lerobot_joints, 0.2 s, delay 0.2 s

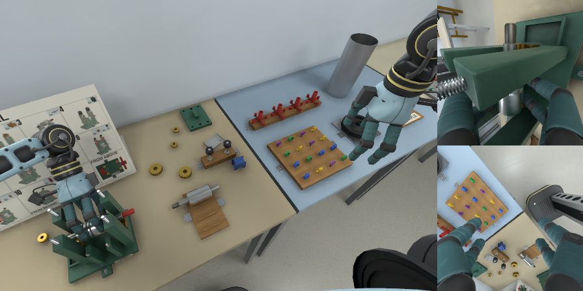R joints 109 99 -93 126 -83 104 58, 333 -398 1130, 0 0 -100, -87 50 0, 83, tips 19 -50 131, 19 50 131, -19 50 131, -19 -50 131. L joints 76 42 -101 76 -63 100 43, 378 221 951, -69 -15 -70, 69 12 -71, 34, tips 18 25 130, 19 -25 131, -19 -25 131, -19 25 130. Torso joints 791. Base. Camera 127 -21 1485, 60 -17 -78, -28 -96 0
{"right_j1.pos": 109.3, "right_j2.pos": 99.3, "right_j3.pos": -93.4, "right_j4.pos": 126.2, "right_j5.pos": -83.1, "right_j6.pos": 104.0, "right_j7.pos": 57.9, "right_grip.pos": 75, "right_thumb_x.pos": 18.6, "right_thumb_y.pos": -49.9, "right_thumb_z.pos": 131.3, "right_index_x.pos": 18.6, "right_index_y.pos": 49.6, "right_index_z.pos": 131.2, "right_middle_x.pos": -18.6, "right_middle_y.pos": 49.5, "right_middle_z.pos": 131.0, "right_ring_x.pos": -18.6, "right_ring_y.pos": -49.9, "right_ring_z.pos": 131.1, "left_j1.pos": 76.3, "left_j2.pos": 42.1, "left_j3.pos": -100.7, "left_j4.pos": 76.5, "left_j5.pos": -63.1, "left_j6.pos": 100.2, "left_j7.pos": 43.5, "left_grip.pos": 30, "left_thumb_x.pos": 18.5, "left_thumb_y.pos": 24.6, "left_thumb_z.pos": 130.0, "left_index_x.pos": 18.6, "left_index_y.pos": -25.3, "left_index_z.pos": 130.9, "left_middle_x.pos": -18.6, "left_middle_y.pos": -25.4, "left_middle_z.pos": 130.8, "left_ring_x.pos": -18.6, "left_ring_y.pos": 24.6, "left_ring_z.pos": 130.5, "t1.pos": 791.2, "forward.pos": 0.0, "left.pos": 0.0, "turn_left.pos": 0.0}

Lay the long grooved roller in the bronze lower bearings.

{"right_j1.pos": 109.3, "right_j2.pos": 99.4, "right_j3.pos": -93.4, "right_j4.pos": 126.3, "right_j5.pos": -83.2, "right_j6.pos": 104.0, "right_j7.pos": 57.8, "right_grip.pos": 75, "right_thumb_x.pos": 18.6, "right_thumb_y.pos": -50.1, "right_thumb_z.pos": 131.2, "right_index_x.pos": 18.6, "right_index_y.pos": 49.9, "right_index_z.pos": 131.1, "right_middle_x.pos": -18.6, "right_middle_y.pos": 49.8, "right_middle_z.pos": 130.8, "right_ring_x.pos": -18.6, "right_ring_y.pos": -50.3, "right_ring_z.pos": 131.1, "left_j1.pos": 75.3, "left_j2.pos": 41.3, "left_j3.pos": -100.9, "left_j4.pos": 75.1, "left_j5.pos": -63.6, "left_j6.pos": 99.4, "left_j7.pos": 42.5, "left_grip.pos": 17, "left_thumb_x.pos": 18.5, "left_thumb_y.pos": -9.6, "left_thumb_z.pos": 113.8, "left_index_x.pos": 18.6, "left_index_y.pos": 24.5, "left_index_z.pos": 95.0, "left_middle_x.pos": -18.6, "left_middle_y.pos": 24.1, "left_middle_z.pos": 96.7, "left_ring_x.pos": -18.6, "left_ring_y.pos": -24.1, "left_ring_z.pos": 97.1, "t1.pos": 791.5, "forward.pos": 0.0, "left.pos": 0.0, "turn_left.pos": 0.0}
